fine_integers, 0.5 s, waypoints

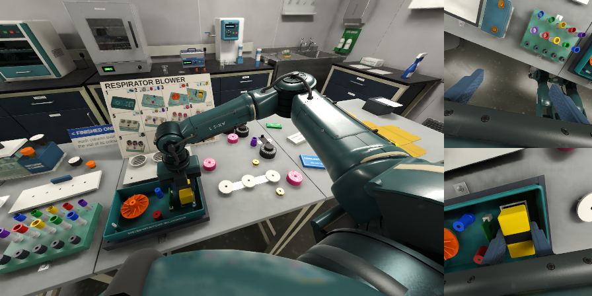R 404 -48 58, 0 0 -100, -16 -99 0, 39. L 373 424 265, 0 0 -100, 0 -100 0, 110. Base. Head -26 41. Camera 105 -37 476, 68 -33 -66, -43 -90 0
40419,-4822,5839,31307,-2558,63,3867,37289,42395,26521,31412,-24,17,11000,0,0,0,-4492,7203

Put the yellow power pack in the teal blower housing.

40414,-4803,4277,31311,-2560,72,2975,37280,42394,26518,31412,-24,17,11000,-1,4,0,-4481,7202
